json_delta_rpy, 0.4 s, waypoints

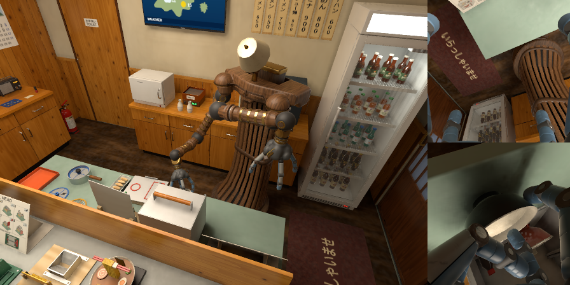R 674 -6 47, 25 62 -75, 29 69 66, 0, tips 0 34 122, 59 0 181, 0 33 179, -59 0 181. L 485 520 543, -1 0 -100, 77 -64 0, 195, tips 0 110 179, 110 0 179, 0 -110 179, -110 0 179. Base. Camera 1279 912 1319, -56 -58 -60, -74 68 3

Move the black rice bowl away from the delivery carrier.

{"right": {"position": {"x": 0.1, "y": 1.0, "z": 7.1}, "thumb": {"thumb_x": 0.0, "thumb_y": -0.3, "thumb_z": -0.3}, "index": {"index_x": -11.7, "index_y": 0.0, "index_z": -1.6}, "middle": {"middle_x": 0.0, "middle_y": -0.3, "middle_z": -0.1}, "ring": {"ring_x": 12.5, "ring_y": 0.0, "ring_z": -2.0}}, "left": {"position": {"x": 0.2, "y": 0.2, "z": -0.1}}, "base": {"forward": 0.1, "left": 0.0, "turn_left": 0.0}}
